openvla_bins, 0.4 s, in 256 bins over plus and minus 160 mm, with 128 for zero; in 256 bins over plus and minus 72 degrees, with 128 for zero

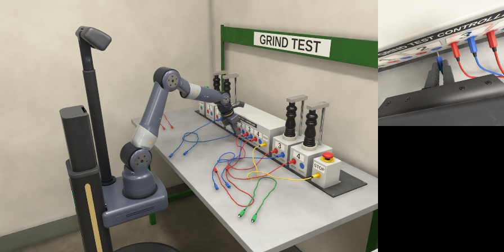R 255 30 1713, 42 76 50, 43 32 -85, 11. Base. Camera 1581, -5 -93 -37

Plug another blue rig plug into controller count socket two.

140 125 133 128 128 128 0 128 128 128
